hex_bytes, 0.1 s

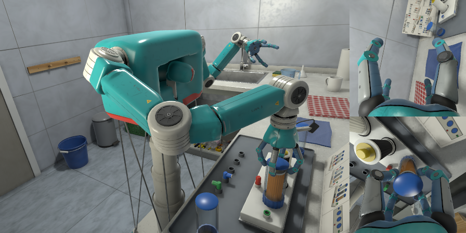R 253 398 521, 0 100 0, -61 0 -79, 51, tips 0 -32 123, 33 0 123, 0 32 123, -31 0 123. L 435 210 1164, 39 26 -88, -88 37 -28, 124, tips 0 69 124, 69 0 124, 0 -69 124, -69 0 124. Base. Camera 566, -3 40 91, 100 7 0

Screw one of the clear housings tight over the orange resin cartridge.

80080080080080080094A8007E980281D80080280081E8017E38008017FA8498E07D374B6FC2AB8007EA8037DC800804800824804824800804800800800
